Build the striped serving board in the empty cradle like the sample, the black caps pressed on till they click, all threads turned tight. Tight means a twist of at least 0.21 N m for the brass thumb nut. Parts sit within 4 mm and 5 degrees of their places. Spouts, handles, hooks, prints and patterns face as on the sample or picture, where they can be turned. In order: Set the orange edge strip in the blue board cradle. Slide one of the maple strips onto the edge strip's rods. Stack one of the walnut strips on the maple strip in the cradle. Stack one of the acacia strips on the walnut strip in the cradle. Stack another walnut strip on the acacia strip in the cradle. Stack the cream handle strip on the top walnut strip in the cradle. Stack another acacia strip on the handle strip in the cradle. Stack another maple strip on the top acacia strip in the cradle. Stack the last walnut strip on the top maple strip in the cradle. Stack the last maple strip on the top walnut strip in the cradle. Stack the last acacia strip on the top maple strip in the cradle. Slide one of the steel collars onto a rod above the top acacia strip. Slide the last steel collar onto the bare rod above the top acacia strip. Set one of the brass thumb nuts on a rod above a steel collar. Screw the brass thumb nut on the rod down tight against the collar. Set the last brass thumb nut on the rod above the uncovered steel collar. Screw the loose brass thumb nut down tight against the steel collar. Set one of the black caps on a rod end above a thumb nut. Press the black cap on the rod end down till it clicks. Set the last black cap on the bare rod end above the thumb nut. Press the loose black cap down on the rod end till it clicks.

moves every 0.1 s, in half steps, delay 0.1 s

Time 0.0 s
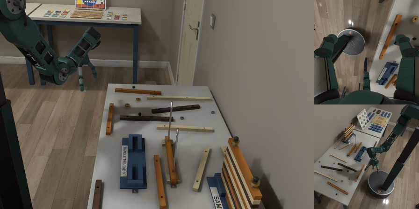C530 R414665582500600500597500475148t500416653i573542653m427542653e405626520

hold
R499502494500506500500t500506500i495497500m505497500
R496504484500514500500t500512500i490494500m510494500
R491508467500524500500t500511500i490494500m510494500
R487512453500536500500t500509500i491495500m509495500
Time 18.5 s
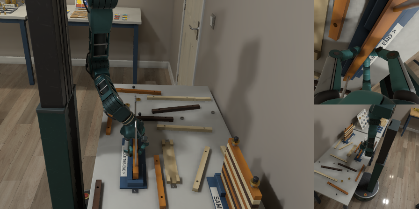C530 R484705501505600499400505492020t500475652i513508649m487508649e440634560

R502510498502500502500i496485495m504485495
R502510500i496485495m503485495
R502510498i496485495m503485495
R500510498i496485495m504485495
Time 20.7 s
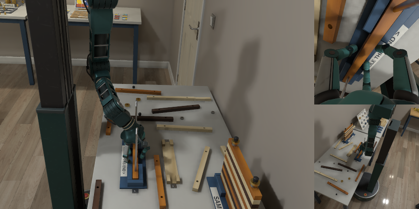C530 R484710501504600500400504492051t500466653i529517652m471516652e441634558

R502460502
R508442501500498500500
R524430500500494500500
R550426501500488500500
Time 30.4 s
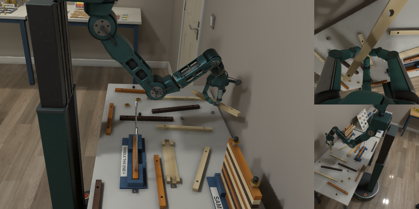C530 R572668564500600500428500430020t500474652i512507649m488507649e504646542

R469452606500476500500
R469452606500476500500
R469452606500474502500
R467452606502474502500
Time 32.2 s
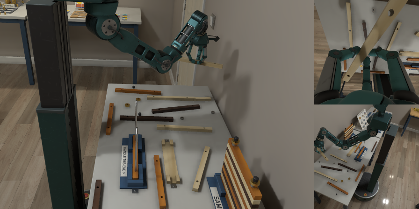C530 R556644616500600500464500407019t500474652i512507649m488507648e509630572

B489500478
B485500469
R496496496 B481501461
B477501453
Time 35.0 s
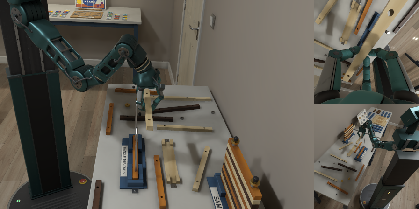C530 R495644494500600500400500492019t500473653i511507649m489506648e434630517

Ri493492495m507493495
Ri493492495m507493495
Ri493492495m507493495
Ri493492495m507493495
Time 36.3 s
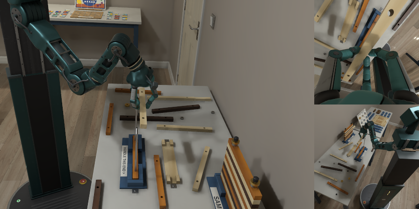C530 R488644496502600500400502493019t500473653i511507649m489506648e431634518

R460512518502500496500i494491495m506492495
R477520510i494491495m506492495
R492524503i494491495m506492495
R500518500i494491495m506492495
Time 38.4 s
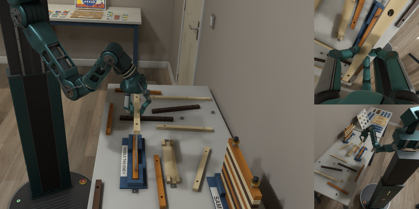C530 R484654499504600502400504493019t500473653i511507649m489506648e424643522

R500510500i495490495m504492496
R498506500i495490495m504492496
R498502500i495490495m504492496
Ri496490496m504492497
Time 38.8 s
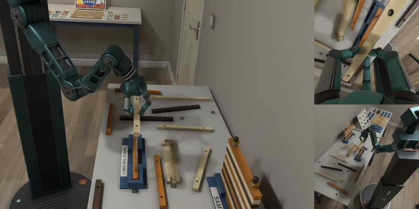C530 R484655499504600502400504493019t500473653i511507649m489506648e423644522

Ri496490496m504492497
Ri496490496m504492497
R500510500i496490496m504492496
R500526500i496490496m504492496
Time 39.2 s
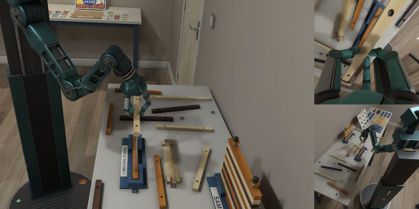C530 R484655499504600502400504493019t500473653i511507649m489506648e423644522

R500546500i496490496m504492496
R500566500i496490496m504492496
R500584500i496490496m504492496
R500590500i496490496m503492497
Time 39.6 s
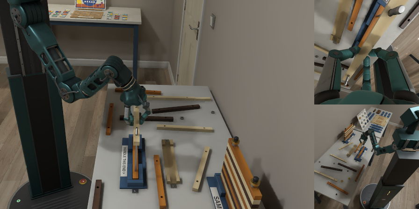C530 R484670499503600502400504493019t500473653i511507649m489506648e417649526

R500592500i496490496m503492497
R500592500i496490496m503492497
R498588500i496490496m503492497
R498580500i496490496m503492497
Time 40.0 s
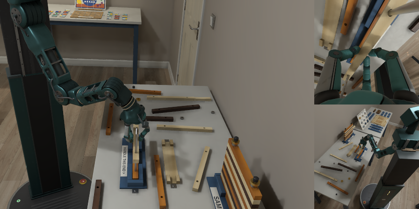C530 R484688499503600502400503493019t500473653i511507649m489506648e412653529

R500566500i496490496m503492497
R500550500i496490496m503491496
R500536500i496490496m503491496
R500524500i497490496m503491497
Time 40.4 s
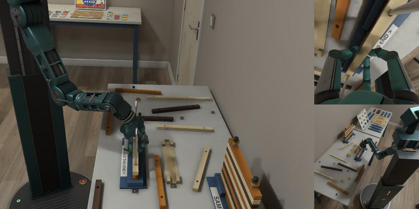C530 R484702499503600502400504493019t500473653i511507649m489506648e409656531

R500514500i497490496m503491497
Ri497490496m503491497
Ri497490496m503491497
Ri497490496m503491497
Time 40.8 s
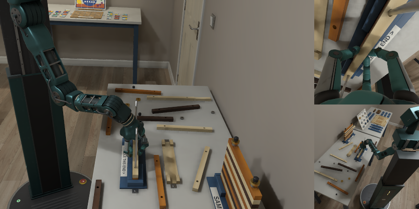C530 R484704499504600502400504493019t500473653i511507649m489506648e408656531

Ri496492496m504494497
Rt500509497i498495499m501496499
Rt500499500i501500500m499500500
hold
Rt500499500i502501500m498501500
Rt500499500i502501500m498501500
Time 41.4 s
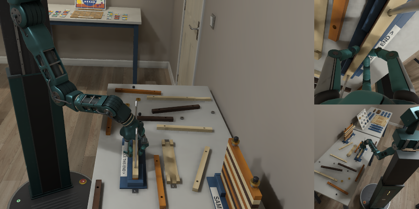C530 R484704499504600502400504493021t500471653i512507649m488507649e408656531

Rt500497499i503502500m497502500
Rt500492499i514508502m486508502
Ri514508503m486508503
Rt500498500
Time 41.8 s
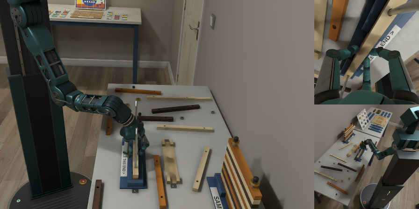C530 R484704499504600502400504493037t500466652i520512650m480511650e408656531

Rt500502500m494503502
R500488500t500503500i503501501
R500472500
R504448502500496502500
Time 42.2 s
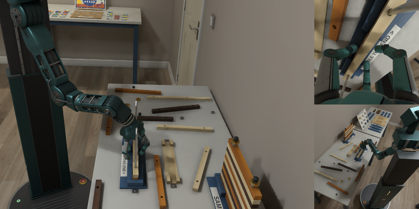C530 R484703499504600502400504493049t500466652i528516652m472516652e408656531

R513422505498488502500
R525404510496474502500
R539392510496458504500
R546392501496450504500
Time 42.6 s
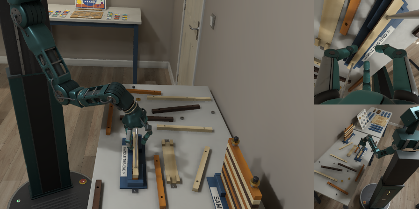C530 R487688500503600501402503483049t500466652i528516652m472516652e414652529

R543404488498452502500
R534418474500458502500
R521432466502464502500
R511450467502474502500
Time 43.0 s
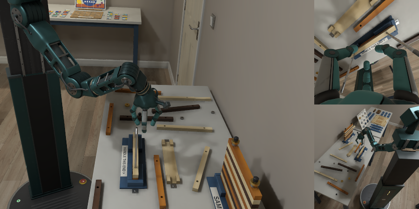C530 R496666498500600499414500449049t500466652i528516652m472516652e429638520

R506466475502484500500
R503482488502490500500
R502494496500496500500
hold
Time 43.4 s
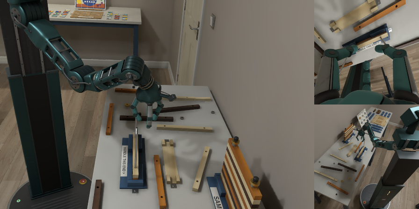C530 R497658492500600501423500437049t500466652i528516652m472516652e434629514

hold
hold
B500500504
B500500515
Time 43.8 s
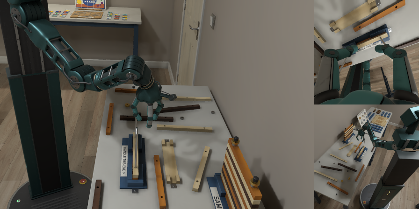C530 R497658493500600500423500437049t500466652i528516652m472516652e434629514

B500500530
B500500544
R502500504 B500500555
B500500564
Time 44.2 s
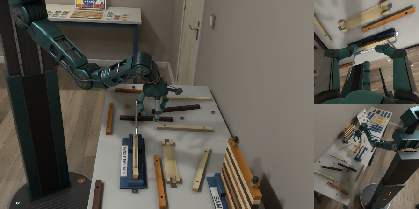C530 R505658506500600500429500429049t500466652i528516652m472516652e438629520

R500500502 B500500569
B500500572
B500500571
B500500567
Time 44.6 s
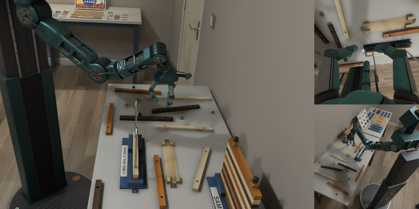C530 R515658538500600500446500416049t500466652i528516652m472516652e447629536

B500500560
B500500550
B500500539
B500500525
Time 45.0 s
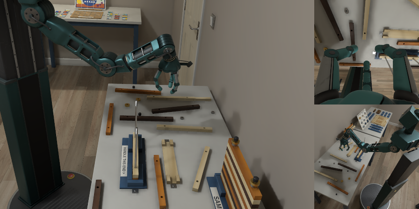C530 R519658565500600500462500408049t500466652i528516652m472516652e452629552

B500500511
R499500494 B501500507
B504500514
B509500526
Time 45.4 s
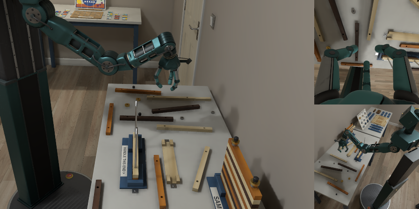C530 R519658570500600500465500406049t500466652i528516652m472516652e453629556

R502500504 B513501538
B516501548
R502502504 B519501555
B522501562
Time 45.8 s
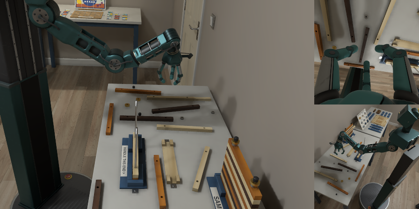C530 R523658587500600500478500403049t500466652i528516652m472516652e458629563

B523502569
R500500502 B524502574
B525502574
B526502575
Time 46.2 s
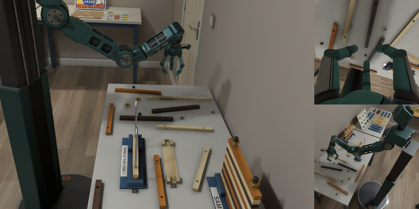C530 R525658617500600500499500400049t500466652i528516652m472516652e467629579

B525502575
B524502571
B523502567
B520501560
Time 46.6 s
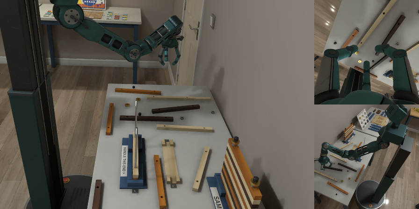C530 R520658647500600500522500402049t500466652i528516652m472516652e472629597

B517501552
R500498498 B514501544
B511501535
B508501524
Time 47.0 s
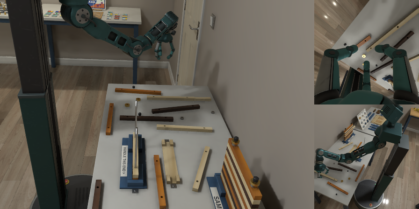C530 R513658668500600500538500407049t500466652i528516652m472516652e474629613

R500500496 B504501512
R502500496
hold
hold
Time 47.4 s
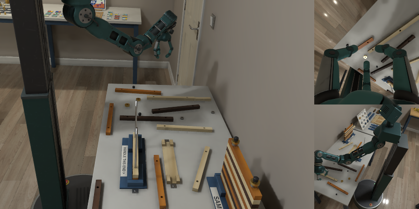C530 R512658669500600500539500408049t500466652i528516652m472516652e474629614

hold
hold
hold
hold
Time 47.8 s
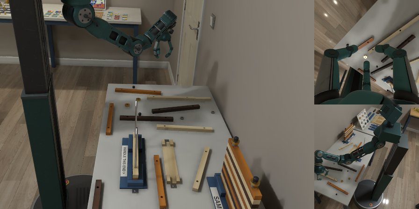C530 R512658670500600500539500408049t500466652i528516652m472516652e474629614

hold
R505506487 B500500500
R513514473500502500500
R522522456
R530532439500504500500
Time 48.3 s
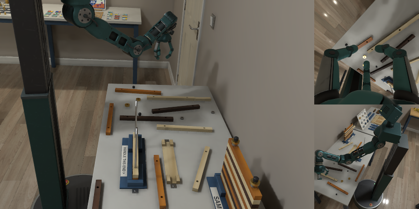C530 R514660666500600500539500408049t500466652i528516652m472516652e474631611

R538540424500504500500
R543546411500504500500
R545548407500506500500
R547548409500506500500
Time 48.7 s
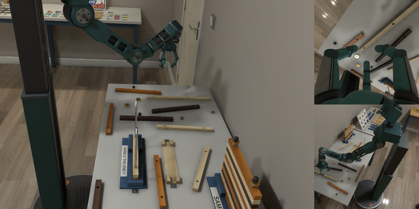C530 R521668651500600500536500407049t500466652i528516652m472516652e475636602

R547550409498506500500
R545552409
R543552411500504500500
R542554417500506498500
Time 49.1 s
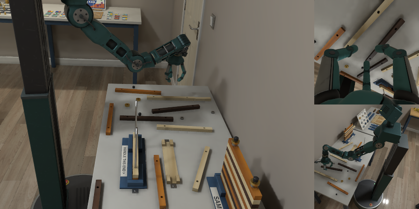C530 R532681628500600500532500405049t500466652i528516652m472516652e478640588

R535556428
R526556443498502500500
R516554464500502500500
R510550483
